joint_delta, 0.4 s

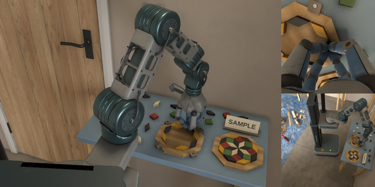R joints 15 29 26 119 0 35 40, 467 -280 837, 0 -1 -100, 11 -99 0, 6, tips 0 -12 157, 13 0 157, 0 13 157, -12 0 157. Torso joints 582. Base. Camera -432 -164 1626, 81 7 -58, 8 -100 -1

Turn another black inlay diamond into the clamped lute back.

R500500500500499499500510t500495500i504500500m500505500r494500500 B500500500
